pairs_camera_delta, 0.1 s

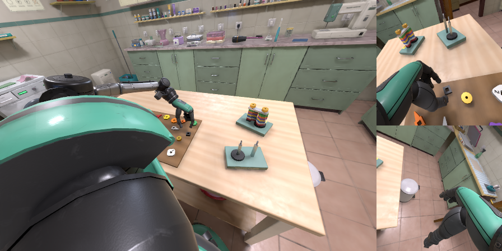R 370 58 92, 11 73 67, 82 -45 35, 96, tips 15 -12 123, 21 106 124, 4 106 125, -13 107 122, -28 104 102. L -12 0 637, 6 91 41, -98 -3 20, 20, tips 15 -22 125, 15 -71 125, 6 -44 75, -10 -40 66, -21 -39 60. Base. Head 56 38. Camera 1290, -11 -73 -67

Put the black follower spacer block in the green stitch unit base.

R: position x=+0 y=+0 z=+0 thumb thumb_x=+0 thumb_y=+0 thumb_z=+0 | L: position x=+1 y=+9 z=+6 rotation rx=-0.8 ry=+0.8 rz=+0.5 thumb thumb_x=+0 thumb_y=-1 thumb_z=-1 index index_x=+0 index_y=+0 index_z=+0 middle middle_x=+0 middle_y=+0 middle_z=+0 ring ring_x=+0 ring_y=+0 ring_z=+0 little little_x=+0 little_y=+0 little_z=+0 | base forward=+0 left=+0 turn_left=+0.0
